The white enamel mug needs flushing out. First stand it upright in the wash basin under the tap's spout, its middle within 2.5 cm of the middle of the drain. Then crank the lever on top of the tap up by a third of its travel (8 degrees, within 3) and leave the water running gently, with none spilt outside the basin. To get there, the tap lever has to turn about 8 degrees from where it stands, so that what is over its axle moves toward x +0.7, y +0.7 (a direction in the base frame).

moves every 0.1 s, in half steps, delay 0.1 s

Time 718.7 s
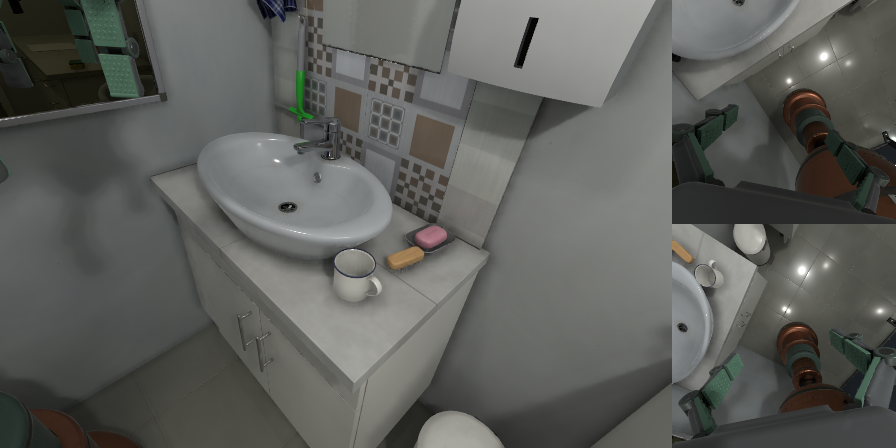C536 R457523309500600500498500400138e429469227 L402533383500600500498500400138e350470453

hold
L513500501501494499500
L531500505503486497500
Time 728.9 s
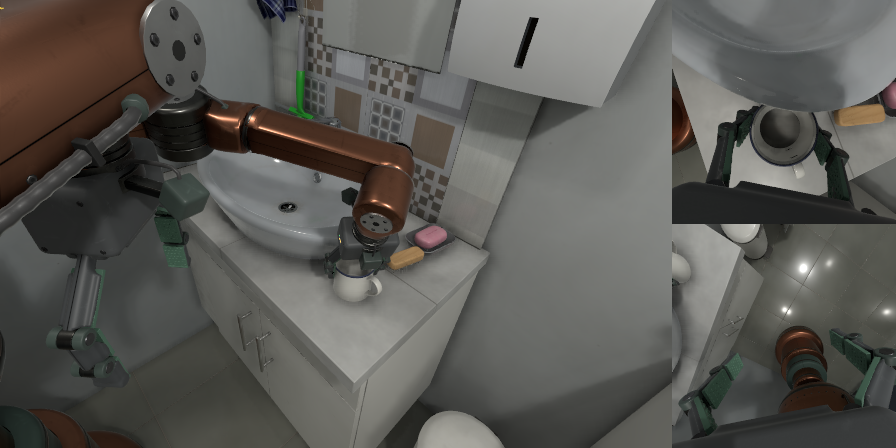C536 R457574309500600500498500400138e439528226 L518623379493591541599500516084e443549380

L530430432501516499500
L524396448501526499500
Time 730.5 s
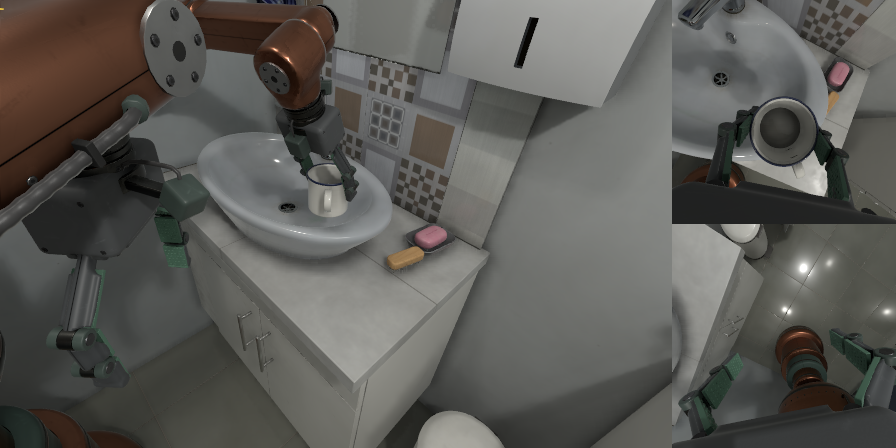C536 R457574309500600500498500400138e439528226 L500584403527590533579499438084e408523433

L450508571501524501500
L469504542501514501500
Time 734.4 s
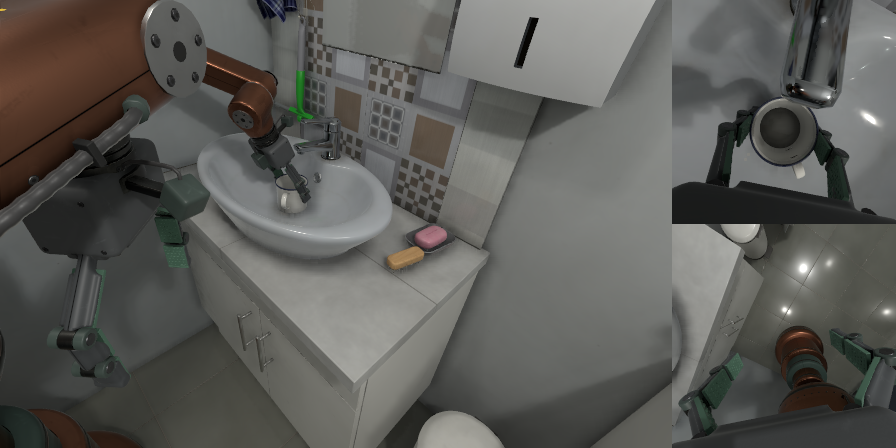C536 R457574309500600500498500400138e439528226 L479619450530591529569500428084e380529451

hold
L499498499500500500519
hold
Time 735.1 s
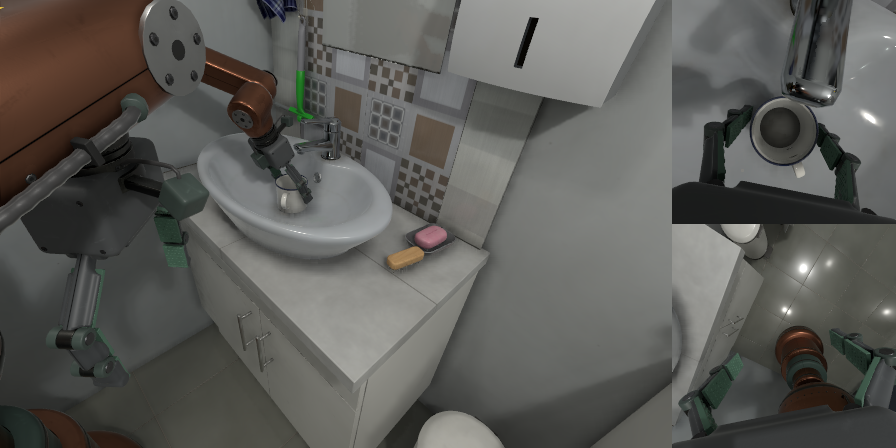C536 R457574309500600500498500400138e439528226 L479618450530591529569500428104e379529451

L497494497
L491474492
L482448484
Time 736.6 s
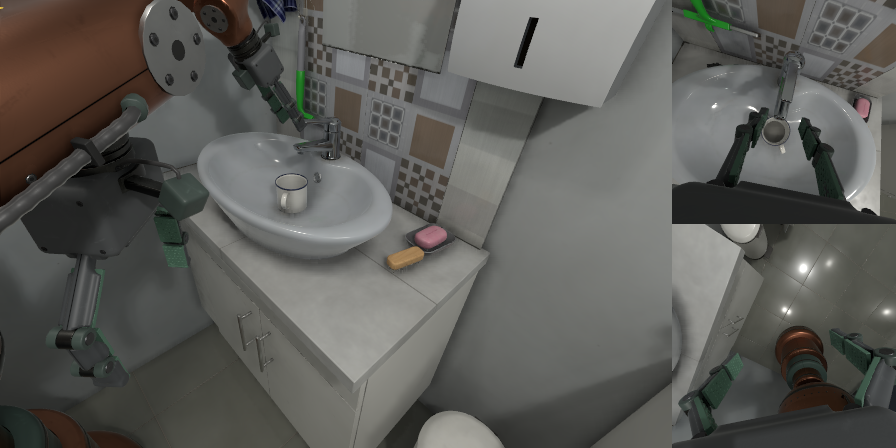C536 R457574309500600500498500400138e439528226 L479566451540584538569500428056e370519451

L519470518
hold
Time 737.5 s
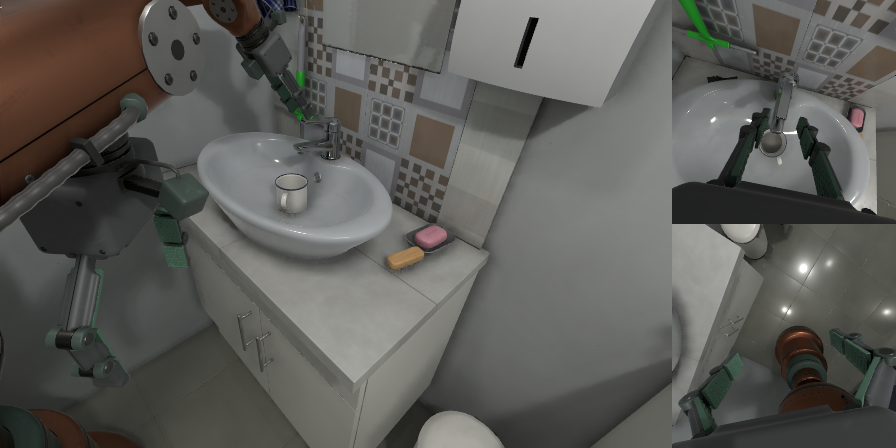C536 R457574309500600500498500400138e439528226 L483565455541582540570500428042e372519450

L522546526
L518536522
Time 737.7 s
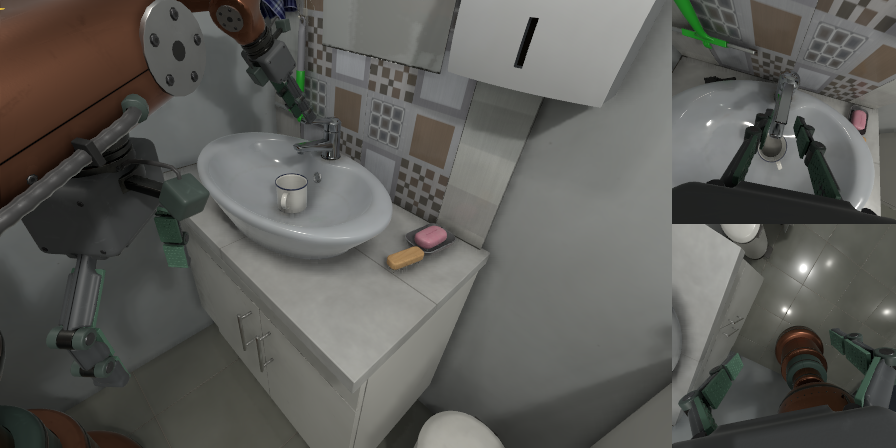C536 R457574309500600500498500400138e439528226 L485569457541582540570500428038e373520450

L510522515
hold
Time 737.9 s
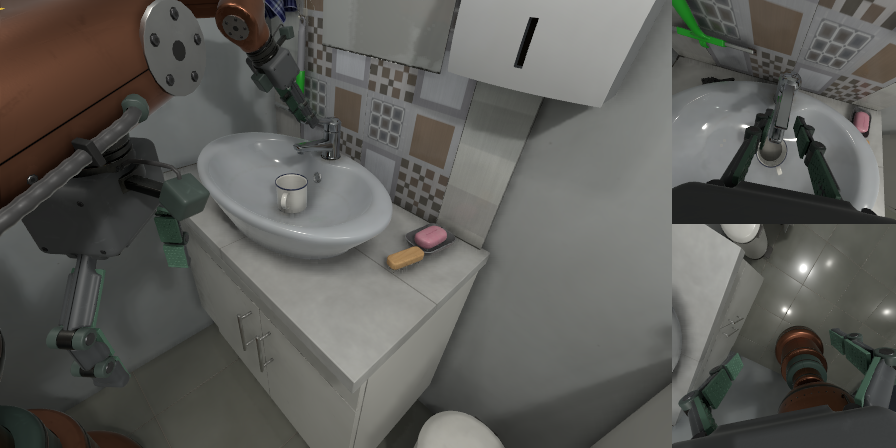C536 R457574309500600500498500400138e439528226 L487571458542582540570500428038e374520450

hold
L499502499500500500462
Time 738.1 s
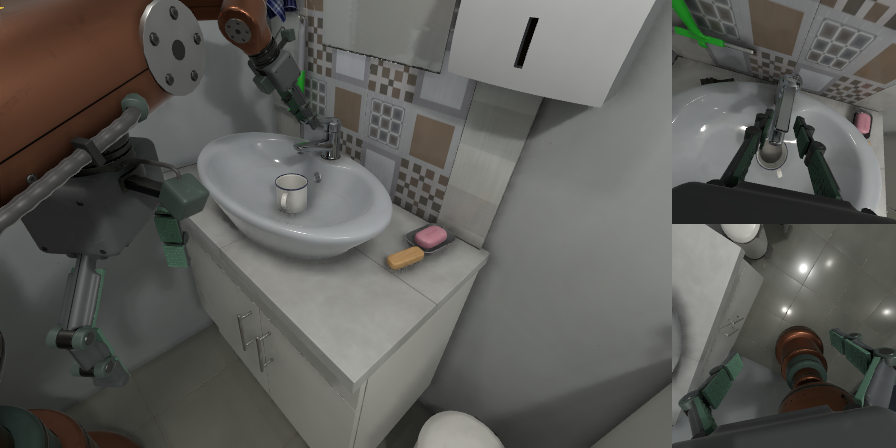C536 R457574309500600500498500400138e439528226 L487572459542582540570500428038e374520450

L499500499
hold
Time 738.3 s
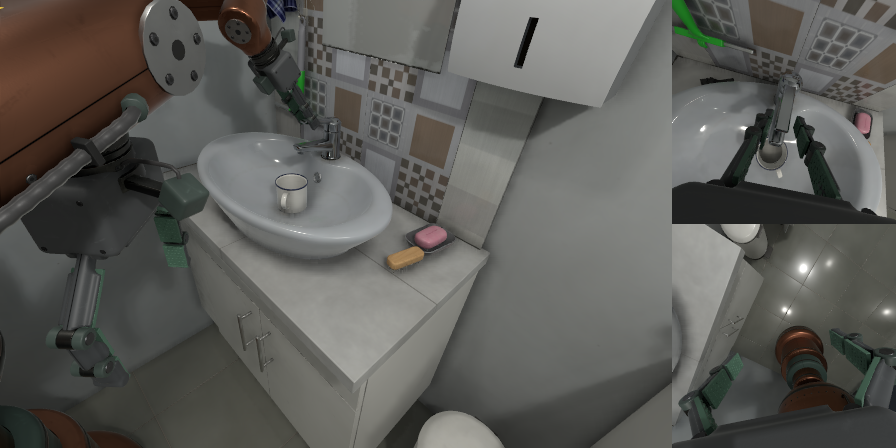C536 R457574309500600500498500400138e439528226 L487572459542582540570500428033e374520450

hold
hold
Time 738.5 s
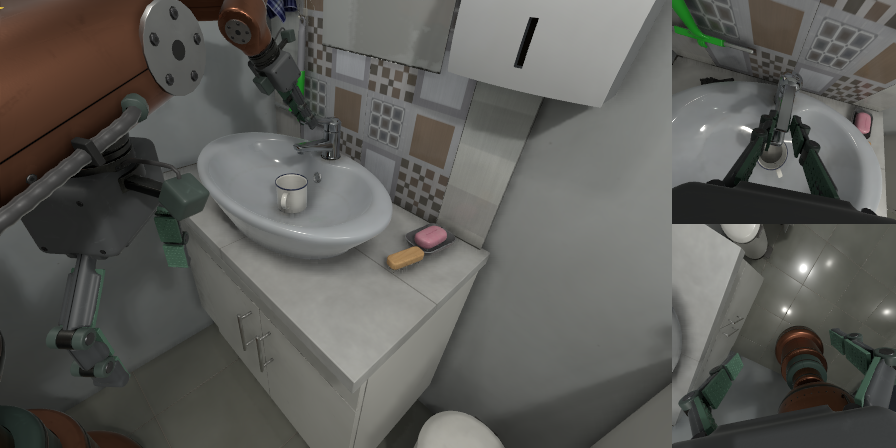C536 R457574309500600500498500400138e439528226 L487572459541582540570500428023e374520450

hold
hold
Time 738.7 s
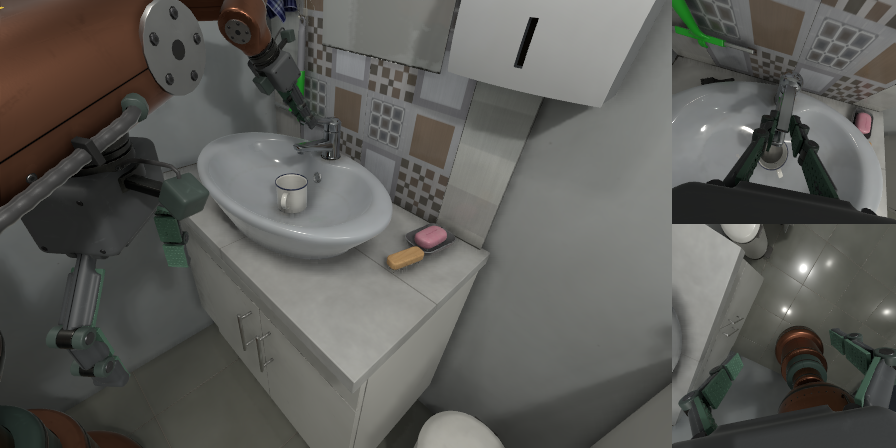C536 R457574309500600500498500400138e439528226 L487572459541582540570500428023e374520450

hold
hold
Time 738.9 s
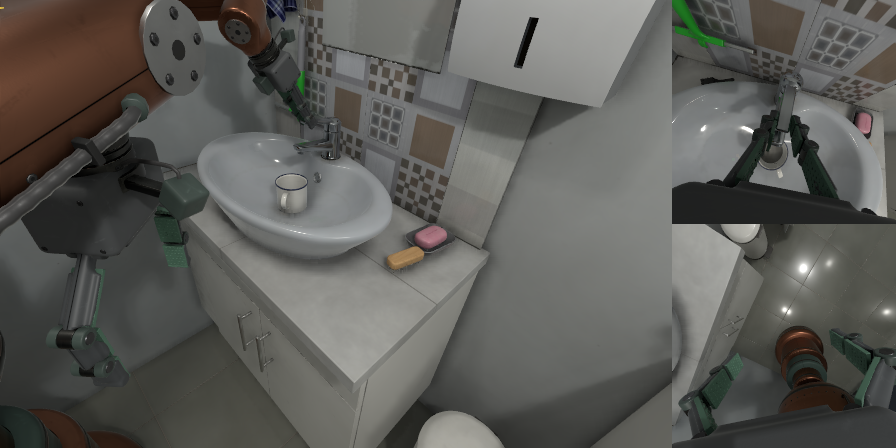C536 R457574309500600500498500400138e439528226 L487572459541582540570500428023e374520450

L501496499499500501500
L501492499496500504500
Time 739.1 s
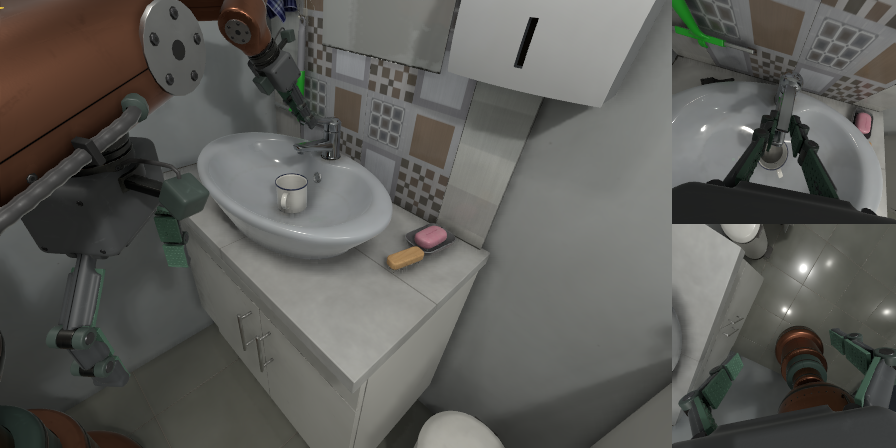C536 R457574309500600500498500400138e439528226 L487572459541582540570500428022e374520450

L504488501492500509500
L504486501490500510500
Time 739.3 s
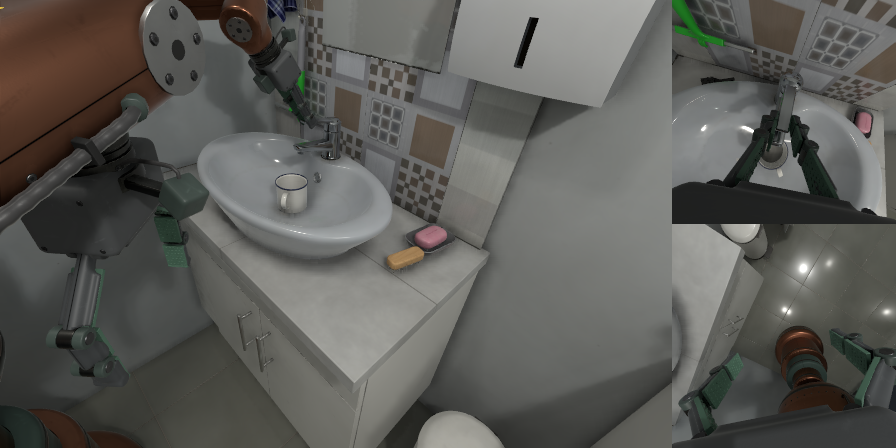C536 R457574309500600500498500400138e439528226 L487571459540583539570500428022e375520450

L504484501489500512500
L504486501490500510500
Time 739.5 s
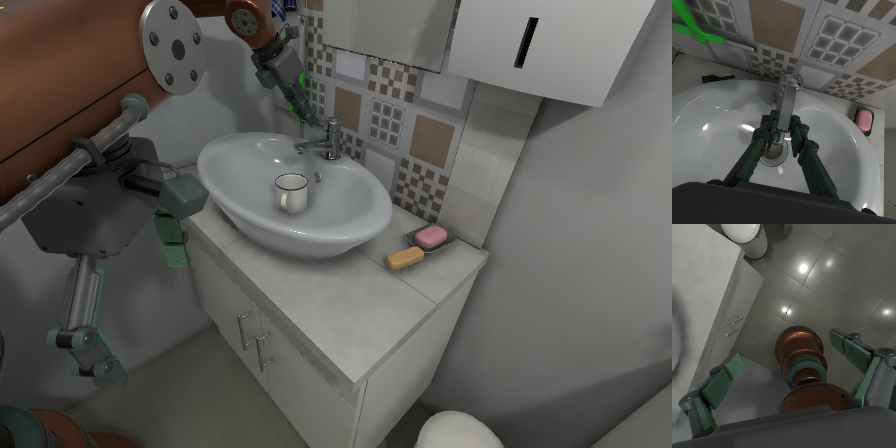C536 R457574309500600500498500400138e439528226 L487570459537586536570500428023e377520449

L504486501492500509500
L503490500493500507500
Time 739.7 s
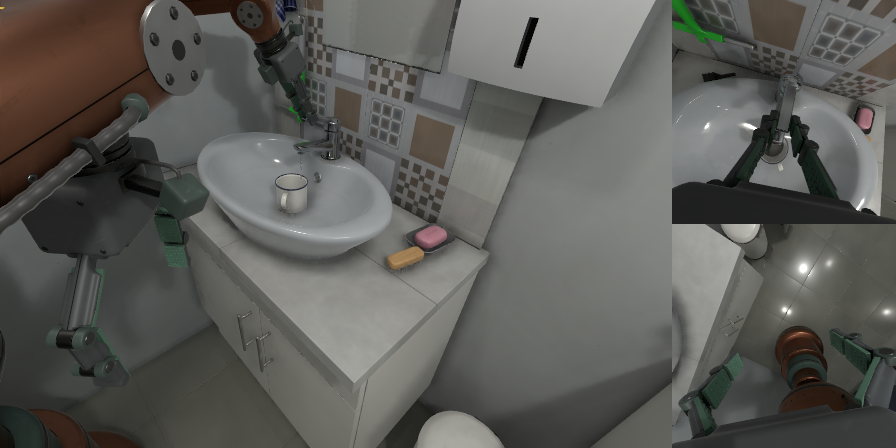C536 R457574309500600500498500400138e439528226 L487569460535588534570500428023e379520449

hold
L501494499
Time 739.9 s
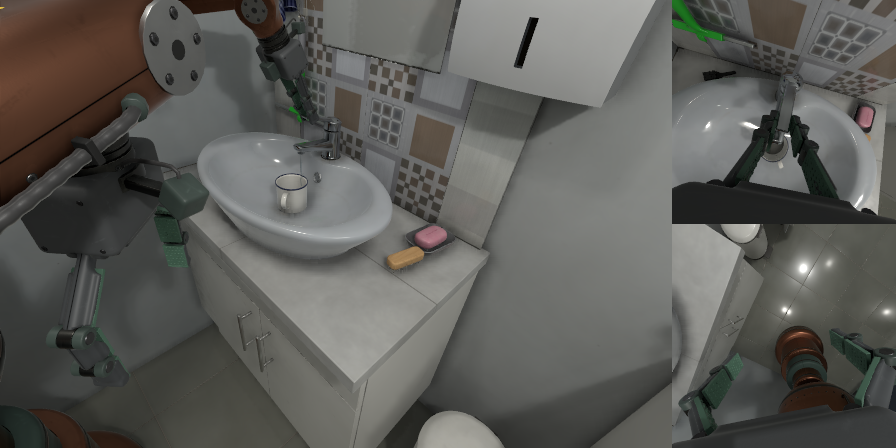C536 R457574309500600500498500400138e439528226 L488569460533589532570500428023e380520448

hold
hold
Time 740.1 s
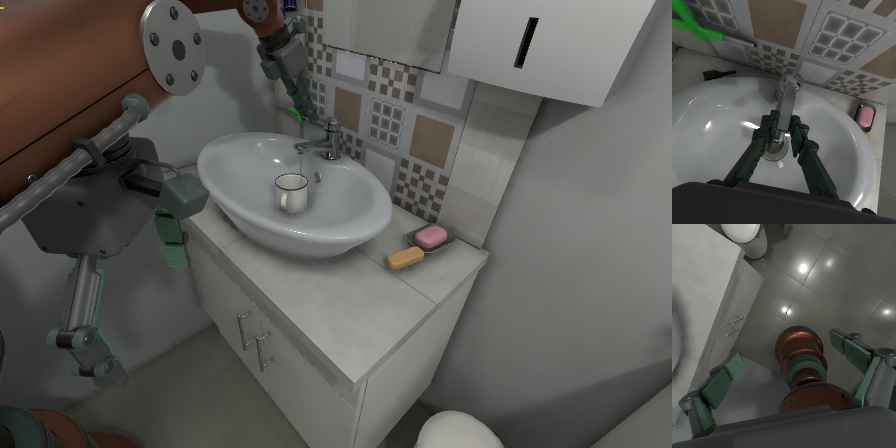C536 R457574309500600500498500400138e439528226 L488569460533589532570500428023e380520448

hold
hold
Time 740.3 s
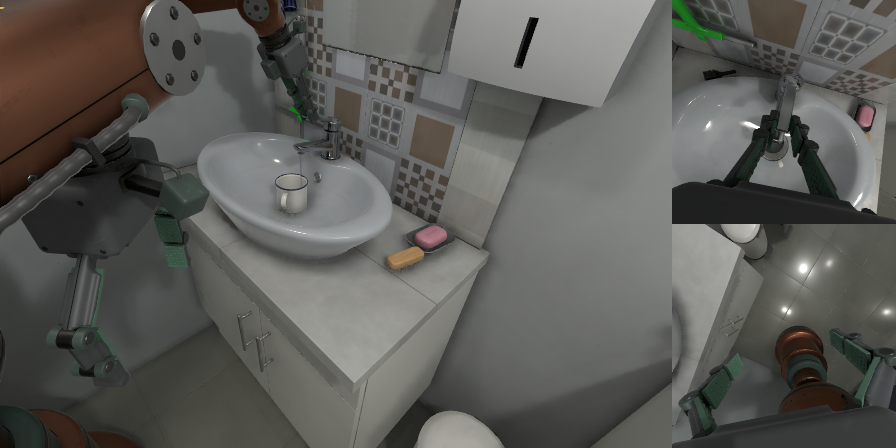C536 R457574309500600500498500400138e439528226 L488569460533589532570500428023e380520448

hold
hold
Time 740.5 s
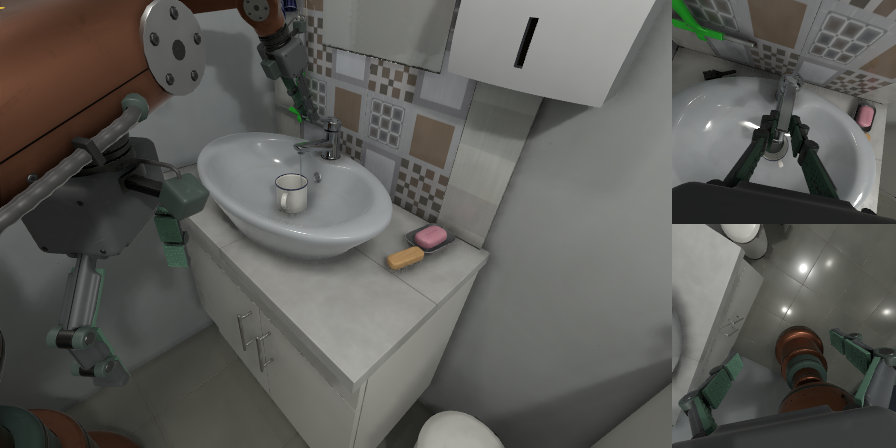C536 R457574309500600500498500400138e439528226 L488569460533589532570500428023e380520448

hold
L500498497500500500519
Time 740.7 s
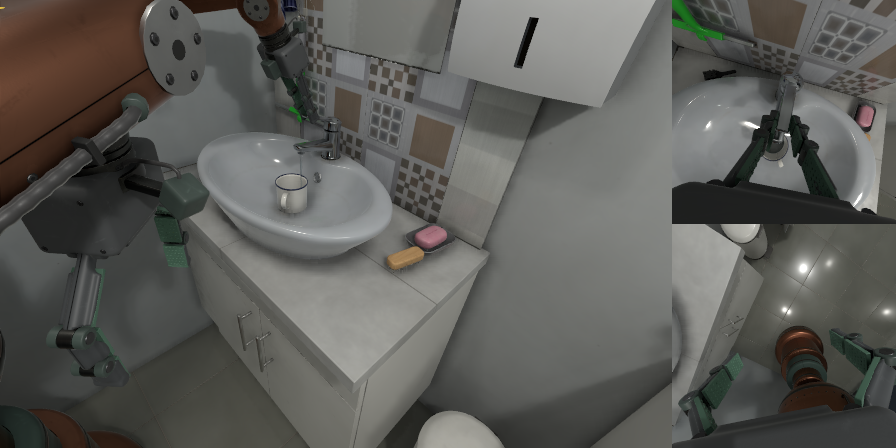C536 R457574309500600500498500400138e439528226 L488569460533589532570500428023e380520448

hold
L500498497
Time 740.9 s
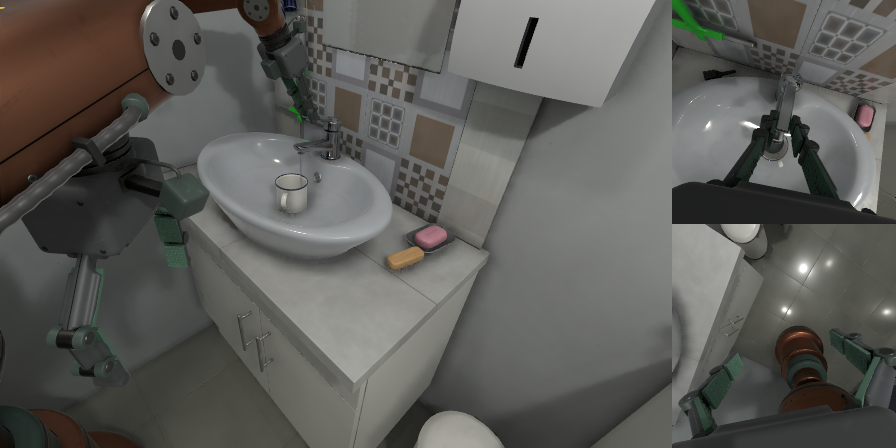C536 R457574309500600500498500400138e439528226 L488568460533589532569500428029e380520448

hold
hold
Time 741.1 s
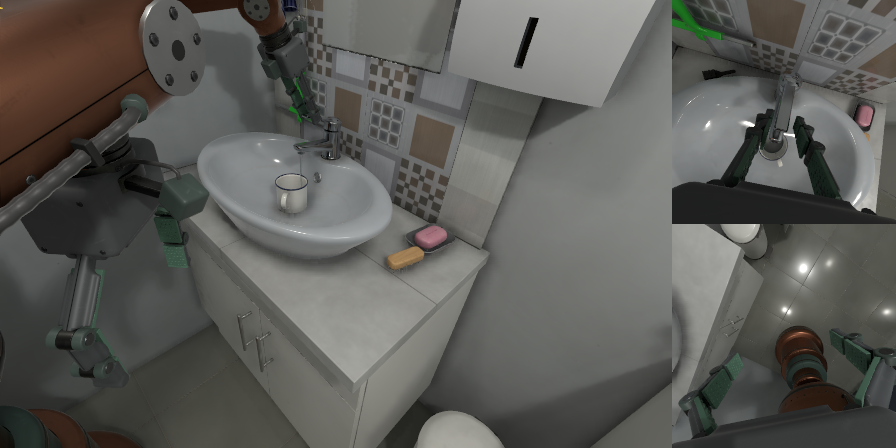C536 R457574309500600500498500400138e439528226 L488568460533589532570500428042e381520448

hold
L496492496500500500514
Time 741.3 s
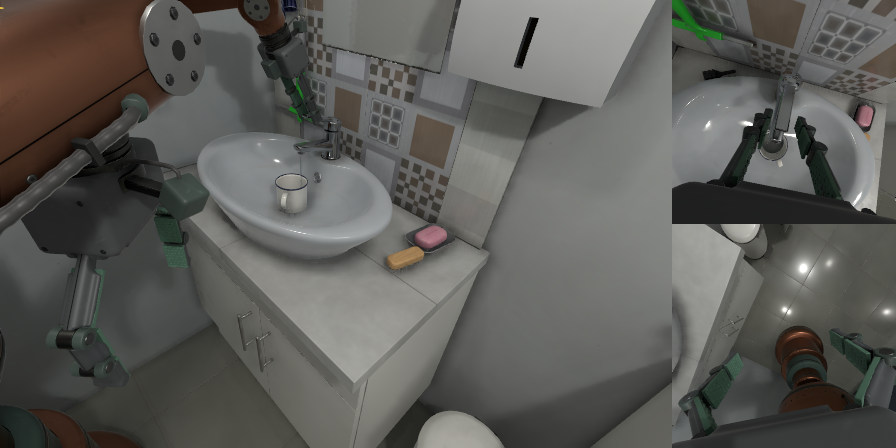C536 R457574309500600500498500400138e439528226 L488569460533589532570500428042e381520448

L488474489
L475454477500500500532
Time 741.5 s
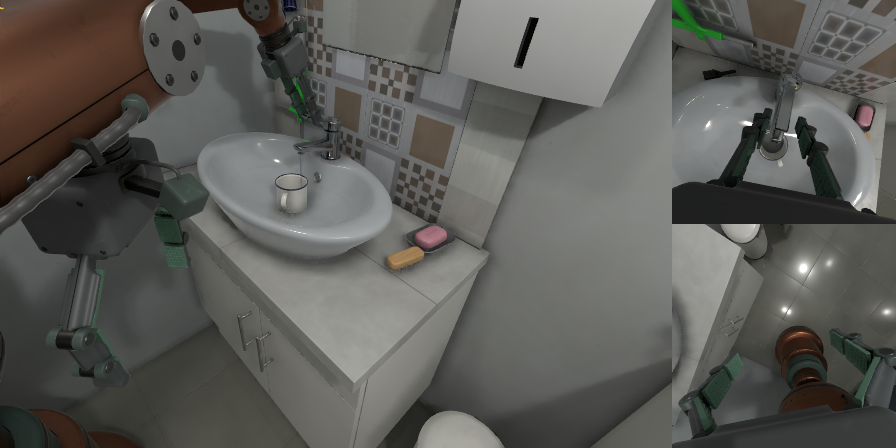C536 R457574309500600500498500400138e439528226 L488568459533589532570500428050e380520448

L456436459
L437430441500500500529
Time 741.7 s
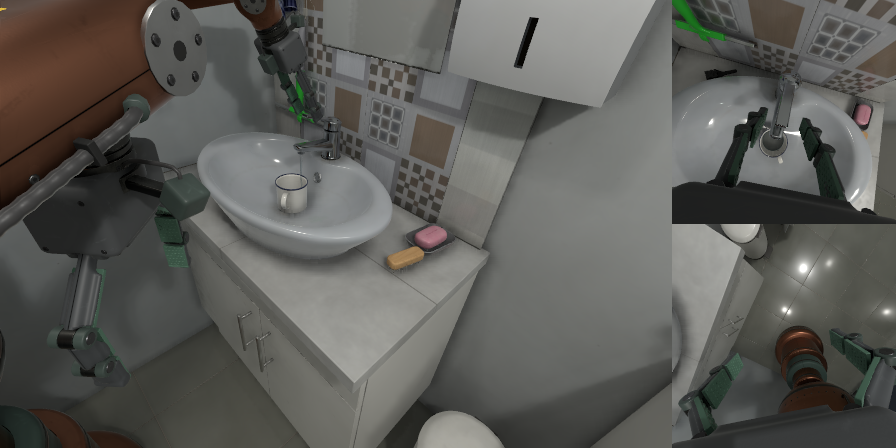C536 R457574309500600500498500400138e439528226 L484562456533589532569500428072e379519448

L419438425
L414450417500500500520
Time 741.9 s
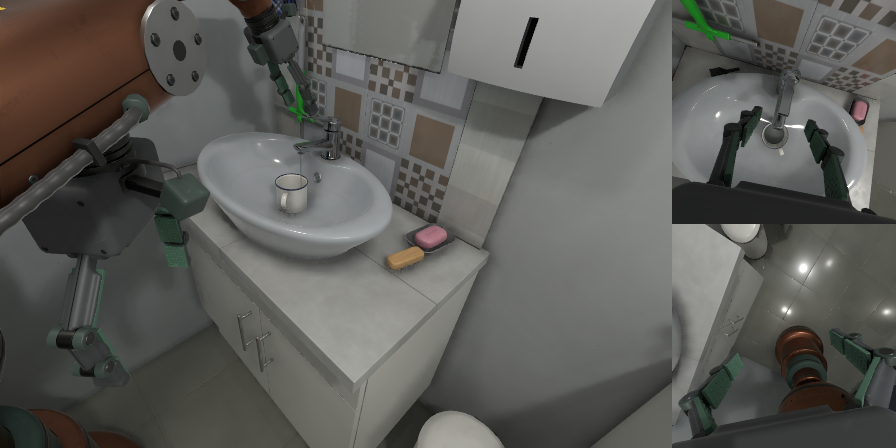C536 R457574309500600500498500400138e439528226 L480558452533589532569500428085e375518449

L411464417
L419472425499500501506
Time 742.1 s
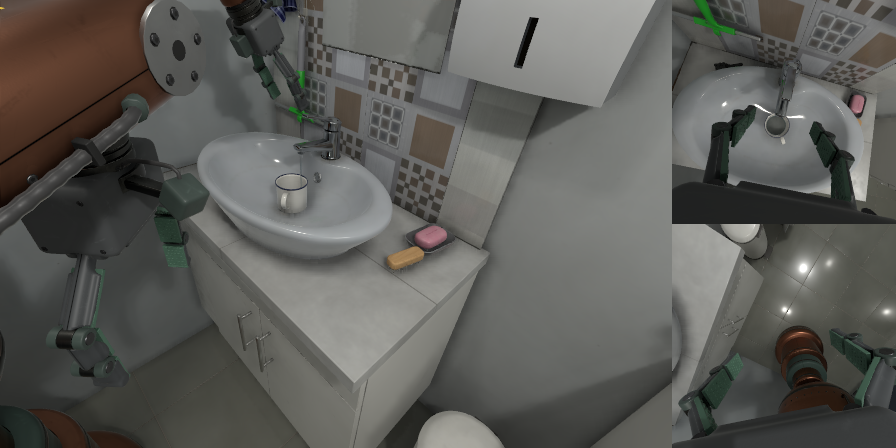C536 R457574309500600500498500400138e439528226 L473555445534588532569500428096e370517450

L436480440
L455486458
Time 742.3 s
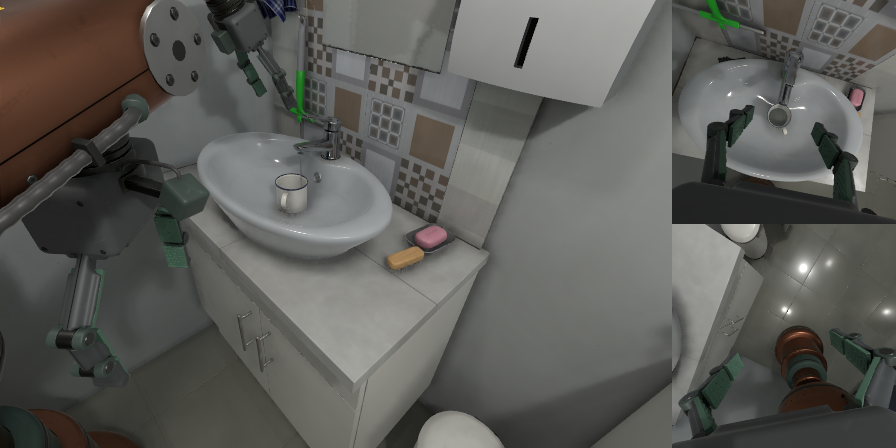C536 R457574309500600500498500400138e439528226 L467553440534589532569500428100e367516450

L474492475
hold
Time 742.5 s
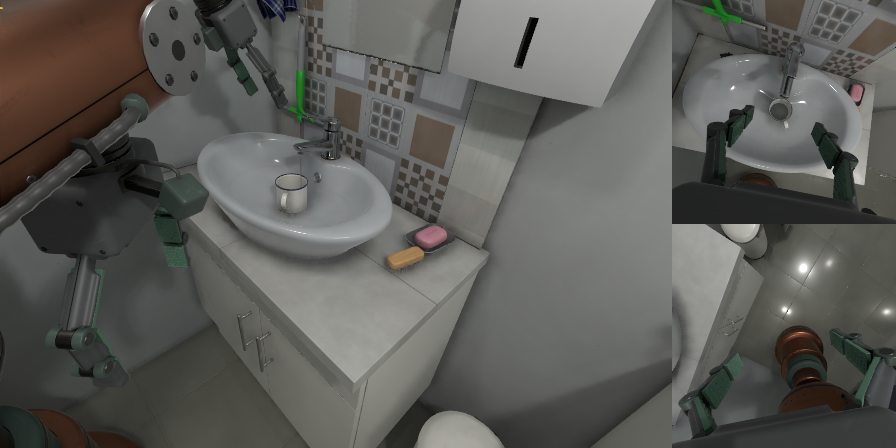C536 R457574309500600500498500400138e439528226 L465552438533589532569500428100e366516451

hold
hold
